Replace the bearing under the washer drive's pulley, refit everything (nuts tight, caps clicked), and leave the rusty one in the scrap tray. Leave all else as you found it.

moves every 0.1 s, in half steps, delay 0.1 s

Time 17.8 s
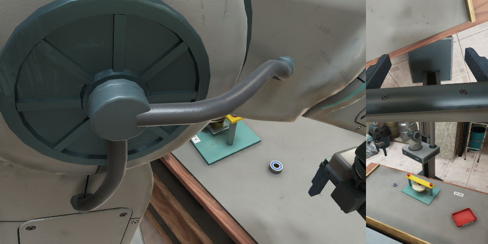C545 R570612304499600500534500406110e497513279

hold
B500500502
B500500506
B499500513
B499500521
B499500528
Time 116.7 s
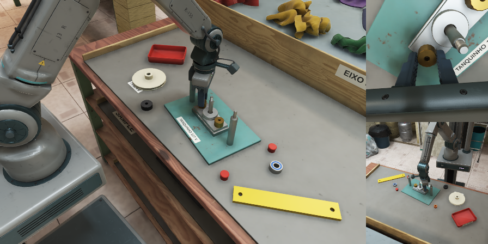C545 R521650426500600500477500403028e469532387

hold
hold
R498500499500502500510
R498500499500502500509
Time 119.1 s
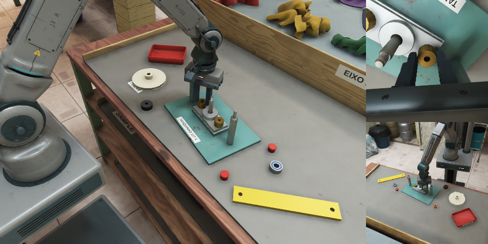C545 R521650426500600500410500543028e461532401

R500500500500492500500
R500500500500458500500
R500500500500420500500
R500500500500402500500
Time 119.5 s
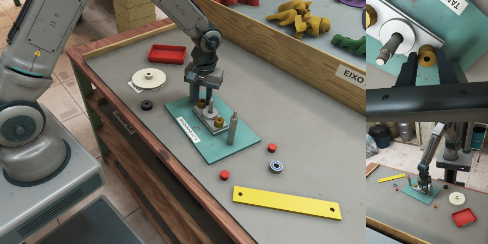C545 R521650426500600500403500523028e462532399

R500500500500400500500
R500500500500400500500
R498500501500400500500
R498500501500400500500
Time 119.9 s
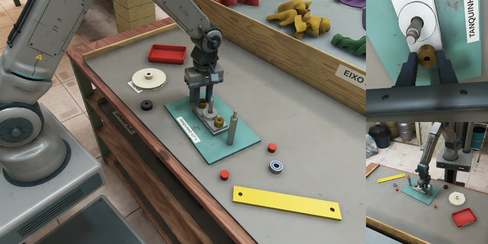C545 R521650426500600500413500451028e466532393

R498500501500400500500
R498500501500398500500e519502465
R498500501500406500510
R498500499500442500509
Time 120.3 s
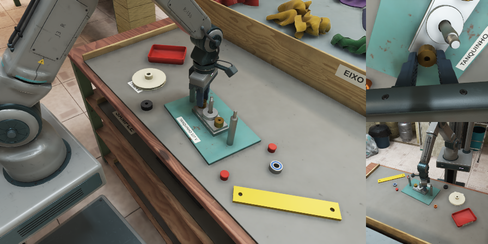C545 R521650426500600500470500405028e469532387

R498500499500478500500
hold
R500500500500508500500
R500500500500542500500
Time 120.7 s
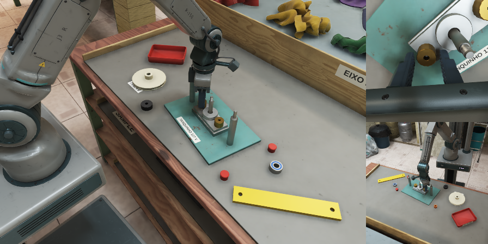C545 R521650426500600500487500401037e470532386

R500500500500580500500
R500500500500598500500
R500500500502600499500
R500500500502600499500
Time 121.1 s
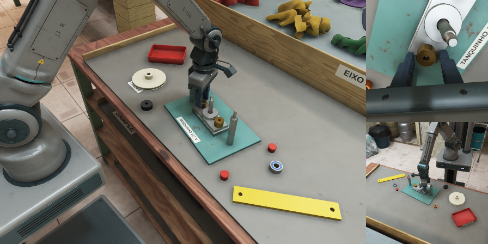C545 R521650426500600500442500419037e467532391

R500500500500602500500e486500525
R500500500500602500500
R502500499500600500500
R500500500500600500500
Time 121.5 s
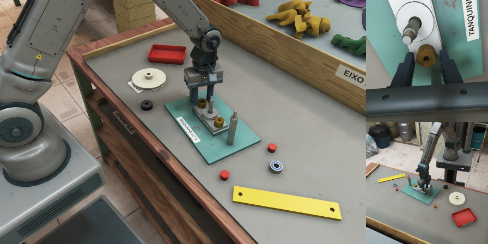C545 R521650426500600500402500481037e464532396

R500500500500594500500
R500500500500558500500
R500498500500520500500
hold
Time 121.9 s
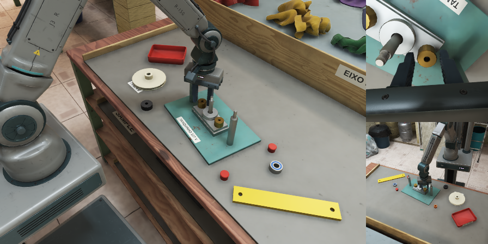C545 R521650426500600500409500541037e461532402

R500500500500500500463
hold
hold
hold
